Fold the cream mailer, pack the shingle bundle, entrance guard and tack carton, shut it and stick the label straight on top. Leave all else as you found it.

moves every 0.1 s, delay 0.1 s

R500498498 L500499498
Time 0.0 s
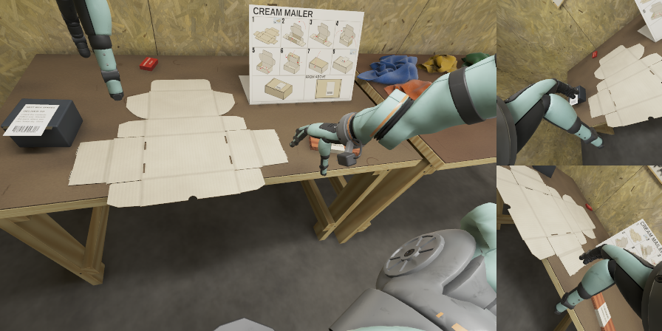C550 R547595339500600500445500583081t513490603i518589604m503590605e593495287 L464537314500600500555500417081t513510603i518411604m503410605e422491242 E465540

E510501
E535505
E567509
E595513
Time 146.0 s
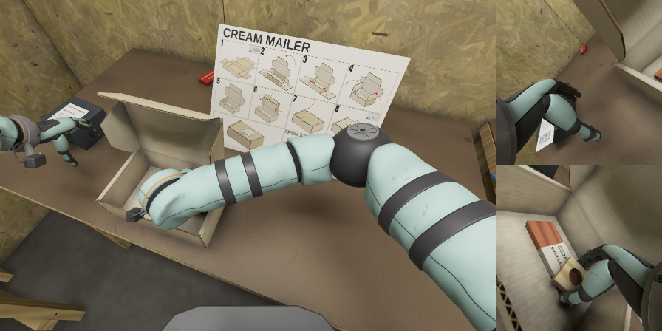C555 R466625315501600500495500600056t513503604i518571605m503571605e541567300 L404607339503600509472510404070t513502605i518420606m503420606e366558246 E500545

Rt500496500m500507500
Rt500499500
hold
hold
Rt500501500
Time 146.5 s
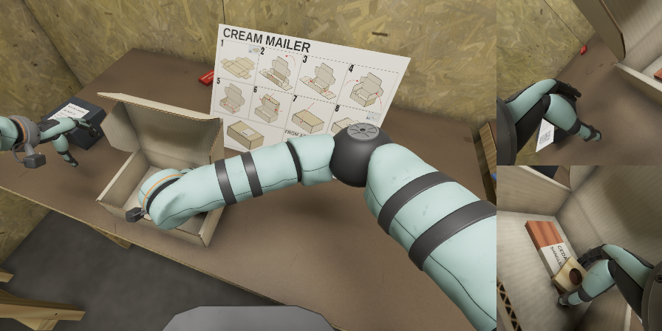C555 R466625315501600500495500600065t513500604i518578605m503578605e541567301 L404607339503600509472510404070t513502605i518420606m503420606e366558246 E500545

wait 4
R502498499
hold
hold
hold
R501484499
R501469498
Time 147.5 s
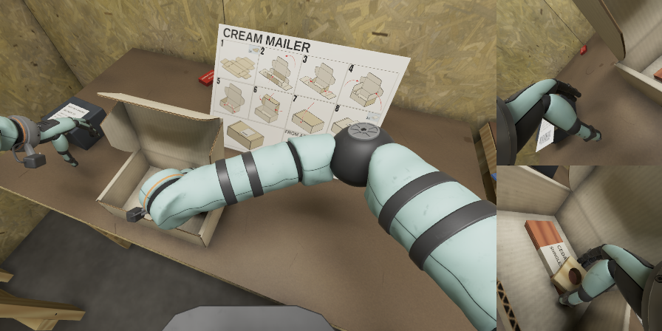C555 R467624315501600500495500600065t513500604i518578605m503578605e541566301 L404607339503600509472510404070t513502605i518420606m503420606e366558246 E500545

R500461495
R498458489
R496461474
R499466461499501501500t500503500i500497500m500497500
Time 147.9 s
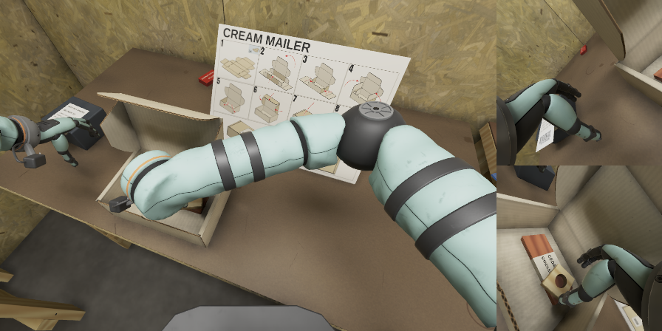C555 R466607312500600500496500600065t513500604i518578605m503578605e539554303 L404607339503600509472510404070t513502605i518420606m503420606e366558246 E500545

R518473460499501503500t500509500i500492500m500492500
R539477467498502505500t500512500i500488500m500488500
R551474482497503506500t500512500i500488500m500488500e542476507
R553470497497504506500t500502500i500499500m500499500e554481505
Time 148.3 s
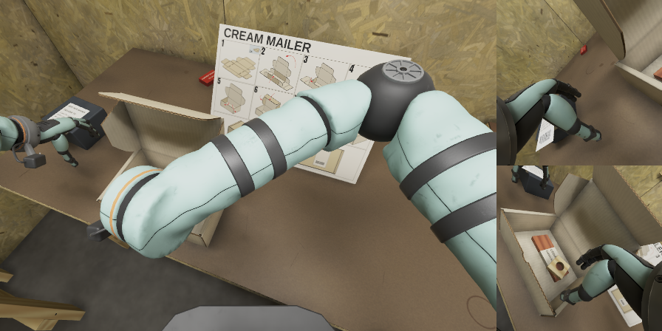C555 R473597298495600499497501600051t513507605i518571605m503571606e544544305 L404607339503599510472510404070t513502605i518420606m503420606e367558246 E500545

R548466514496504506500t500506499i500496499m500498499e560489500
R541464528496504506500t500502500i500497500m500497500e564498496
R535466538496505506500t500504500e558504492
R531467544495505507500t500503500i500498500m500498500e548507489
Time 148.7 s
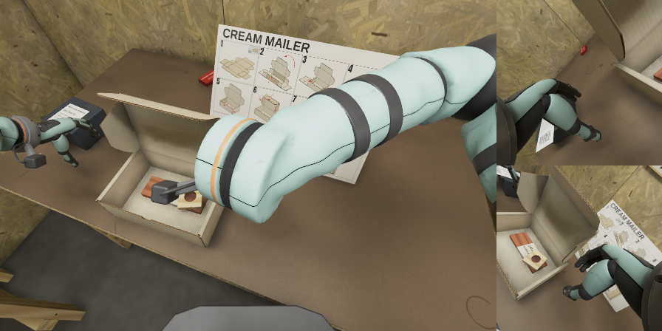C555 R495580305483598495503506600037t513514604i518564605m503565605e576539303 L404607339503600509472510404070t513502605i518420606m503420606e366558246 E500545

R527469548495505507500t500501500i500499500m500499500e538509489
R525471550496505507500t500503500i500497500m500498500e527510491
R524473552496505508500t500500501i500500501m500499500e517509493
R523475553495506508500t500499500i500501500e509508496
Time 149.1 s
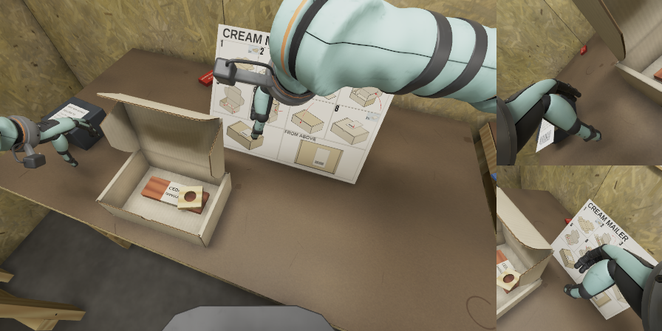C555 R506567326472595488509515598032t513517604i518562605m503562605e589543299 L404607339503600509472510404070t513502605i518420606m503420606e366558246 E500545

R522477555495507508500t500499500i500501500e502506499
R522481555495507509500e495505503
R522484556494507509500e489503505
R524487556494507509500e483500507
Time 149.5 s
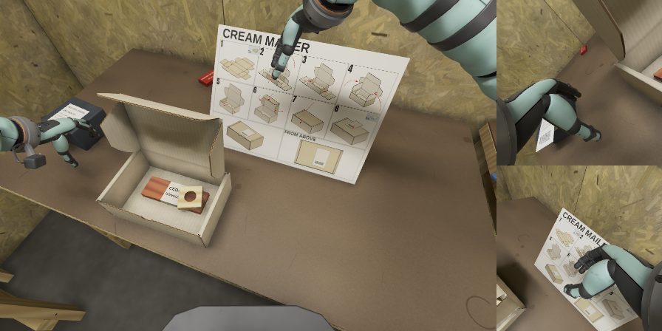C555 R515559348460590483515524596034t513516605i518563605m503562605e589544299 L404607339503600510472510404070t513502605i518420606m503420606e366558246 E500545

R526492556494508509500
R529499554493508509500
R533508550493508509500
R534516542493509508500
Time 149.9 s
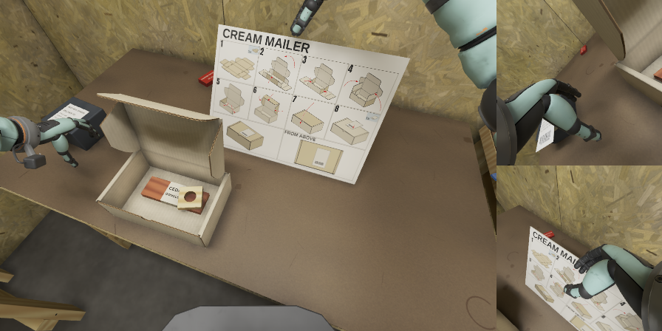C555 R528556375444579478520540589034t513516605i518563605m503562605e577542303 L404607339503600510472510404070t513502605i518420606m503420606e366558246 E500545

R522512524496506505500
R507504506
hold
hold
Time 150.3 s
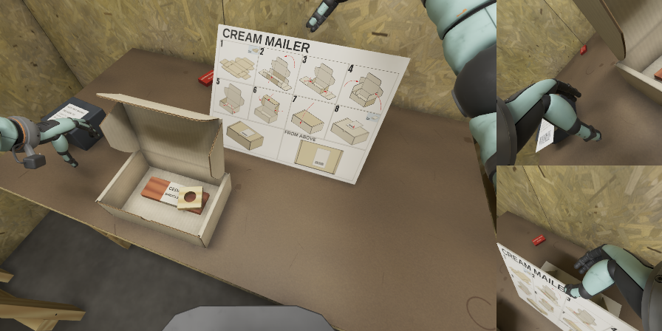C555 R535560384437574477523546586034t513516605i518563605m503562605e572539304 L404607339503600509472510404070t513502605i518420606m503420606e366558245 E500545

hold
hold
R500500498
hold
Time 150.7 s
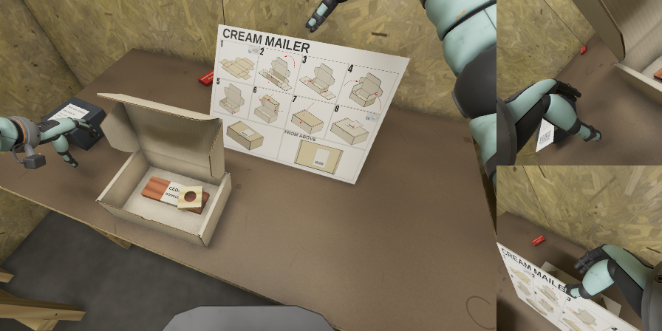C555 R535560384437575477523546586034t513516605i518563605m503562605e572540304 L404607339503600509472510404070t513502605i518420606m503420606e366558246 E500545

R501499497
hold
hold
R500504494t500503500i500497500m500497500
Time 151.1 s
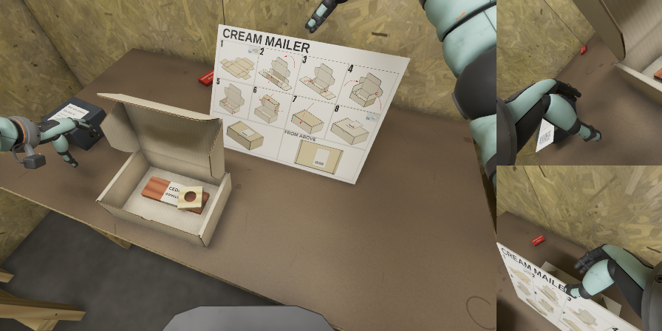C555 R535560384437575478524546586034t513516605i518563605m503562605e573540304 L404607339503600509472510404070t513502605i518420606m503420606e366558246 E500545

R498510490500501500500m500499500
R498512489t501511498i500493499m500497499
R498513489t500504500i500496500m500496500
R498515489t500504500i500495500m500495500
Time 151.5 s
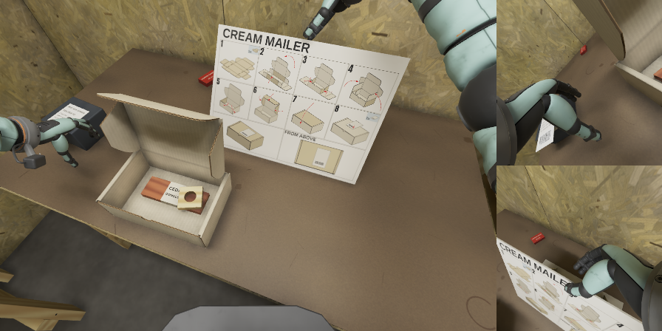C555 R534564382437575478525545586027t513520604i518559605m503560605e578545303 L404607339503600509472510404070t513502605i518420606m503420606e366558245 E500545

R498515489i500496500m500496500
R499509492t499503500i500495500m500495500
Rt499503500i500495500m500495500
Rt500504500i500495500m500495500
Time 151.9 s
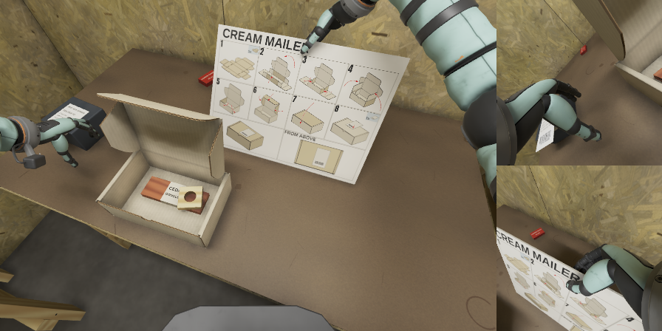C555 R533570378437575478525545586017t513524604i518553605m503555605e582551301 L404607339503600509472510404070t513502605i518420606m503420606e366558246 E500545

Rt500504500i500495500m500495500
Rt500504500i500495500m500495500
Rt500504500i500495500m500495500
Rt500504500i500495500m500495500
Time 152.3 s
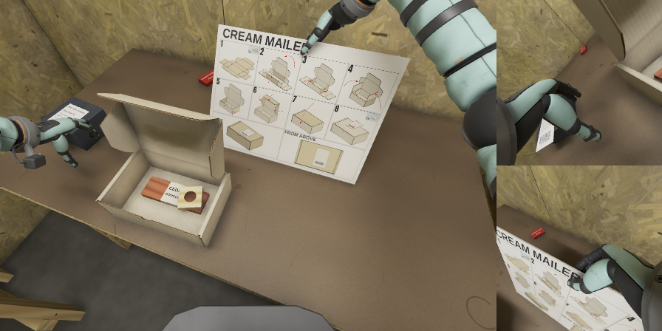C555 R533571378437575478524546586007t513528604i518547605m503549605e582551301 L404607339503600509472510404070t513502605i518420606m503420606e366558246 E500545

Rt500499500i500496500m500495500
Rt500504499i500497499m500499500
Rt501512496i499493496m500498498
Rt502520492i499489494m501497497
